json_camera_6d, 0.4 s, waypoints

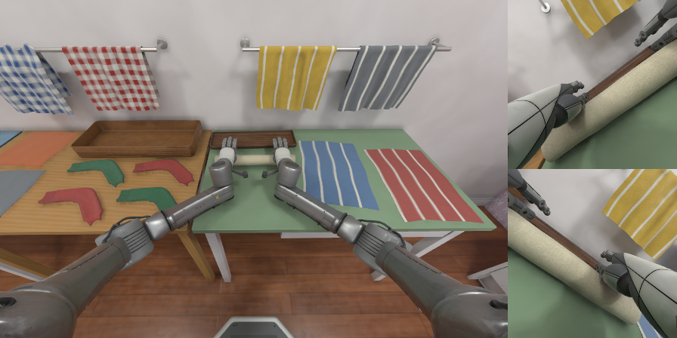R 110 -34 908, 0 27 96, 0 -96 27, 41, tips 30 103 103, 29 155 105, 5 166 110, -19 157 105. L -101 -34 908, 0 27 96, 0 96 -27, 39, tips 31 -105 100, 29 -155 105, 4 -166 110, -19 -157 105. Base. Head 0 46. Camera 1427, 0 -70 -72
{"right": {"position": [0.110, -0.034, 0.908], "rotation": [-1.000, 0.002, 0.002, -0.002, -0.962, 0.272], "gripper": 0.041, "thumb": [0.030, 0.103, 0.103], "index": [0.029, 0.155, 0.105], "middle": [0.005, 0.166, 0.110], "ring": [-0.019, 0.157, 0.105]}, "left": {"position": [-0.101, -0.034, 0.908], "rotation": [1.000, 0.004, 0.001, -0.004, 0.963, -0.270], "gripper": 0.039, "thumb": [0.031, -0.105, 0.100], "index": [0.029, -0.155, 0.105], "middle": [0.004, -0.166, 0.110], "ring": [-0.019, -0.157, 0.105]}, "base": [0.000, 0.000, 0.000], "head": [0.000, 0.799]}

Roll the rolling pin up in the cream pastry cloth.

{"right": {"position": [0.111, -0.051, 0.929], "rotation": [-1.000, 0.002, 0.003, -0.001, -0.962, 0.274], "gripper": 0.043, "thumb": [0.030, 0.102, 0.104], "index": [0.028, 0.155, 0.105], "middle": [0.005, 0.166, 0.110], "ring": [-0.019, 0.157, 0.105]}, "left": {"position": [-0.101, -0.051, 0.929], "rotation": [1.000, 0.004, 0.001, -0.004, 0.963, -0.271], "gripper": 0.040, "thumb": [0.031, -0.105, 0.100], "index": [0.029, -0.155, 0.105], "middle": [0.004, -0.166, 0.110], "ring": [-0.019, -0.157, 0.105]}, "base": [0.000, 0.000, 0.000], "head": [0.000, 0.799]}
